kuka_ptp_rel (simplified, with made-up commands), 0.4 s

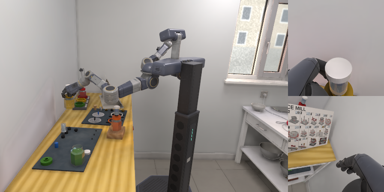R joints -36 103 47 110 -80 -116 -67, 417 -263 402, 0 0 -100, 100 0 0, 96, tips 15 -12 123, 21 106 124, 4 106 125, -13 107 122, -28 104 102. L joints 75 80 -80 85 39 -68 104, 582 526 231, 57 -11 -81, -19 -98 0, 52, tips 15 -14 124, 23 -81 126, 5 -81 125, -10 -43 56, -22 -42 51. Torso joints 639. Base. Camera -833 1335 739, 62 -73 -30, -75 -66 6

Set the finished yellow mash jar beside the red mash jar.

R: PTP_REL {A1 -0.16, A2 -0.05, A3 -0.14, A4 0.04, A5 -0.05, A6 -0.02, A7 0.11}
L: PTP_REL {A1 0.06, A2 -0.04, A3 0.00, A4 -0.09, A5 0.05, A6 0.12, A7 -0.10}
L: GRIP(37.3)
SET_base({forward 9.7, left -11.5, turn_left -1.86})
